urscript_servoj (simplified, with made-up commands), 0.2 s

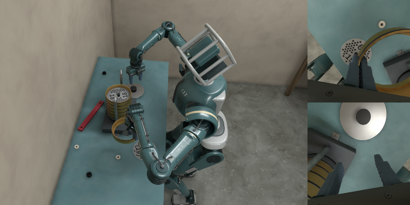R joints 109 59 -107 119 -82 85 -72, 394 -242 179, 0 0 -100, -77 -64 0, 58. L joints 96 59 -83 128 100 -98 119, 346 215 214, 0 0 -100, 76 -65 -1, 3. Torso joints 325. Base. Camera 265 1007 1353, 0 -67 -74, -100 -6 5
right: servoj([1.8997, 1.0332, -1.8677, 2.0723, -1.4274, 1.4791, -1.2614])
right: rq_move(120)
left: servoj([1.6672, 1.0352, -1.4463, 2.2343, 1.7414, -1.7077, 2.0829])
left: rq_move(247)
set_torso([0.325])
set_base([0.000, 0.000, 0.0000])

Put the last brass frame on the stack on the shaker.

right: servoj([1.8165, 1.0966, -1.9167, 2.0275, -1.5246, 1.4083, -1.3609])
left: servoj([1.7443, 0.8911, -1.4296, 2.2408, 1.8333, -1.7143, 2.2448])
left: rq_move(254)
